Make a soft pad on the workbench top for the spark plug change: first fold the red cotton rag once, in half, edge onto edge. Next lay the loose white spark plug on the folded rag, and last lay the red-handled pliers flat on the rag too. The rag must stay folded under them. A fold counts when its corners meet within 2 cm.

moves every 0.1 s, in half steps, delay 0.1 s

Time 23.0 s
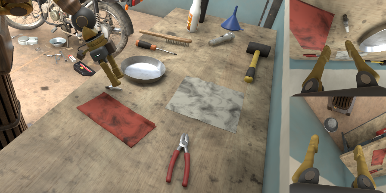C538 R357575402500600500594500533100e281529402 L487619425551585487507511599043e404522452

L465518542518474491500
L481512523511484496500
hold
L499502507502498499500
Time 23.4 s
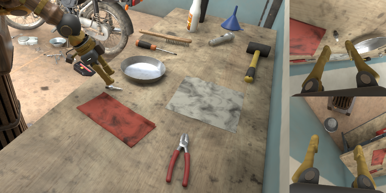C538 R357575401500600500594500533100e281529402 L481622431556583504492500600043e386533438

hold
hold
L505516507500508500500
L511532506500514500497
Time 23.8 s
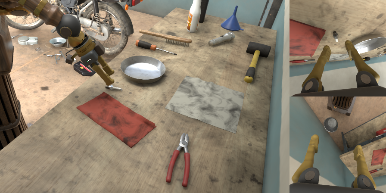C538 R357575401500600500594500533100e281529402 L481622432556582505492500600043e386534437

L514544507500516500500
L516544507498516501500
L509536507
L507528506
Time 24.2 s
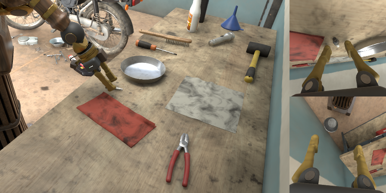C538 R357575401500600500594500533100e281529402 L483630432556583500501500600040e396530442

L503516507
hold
hold
hold
L500500506500500500490
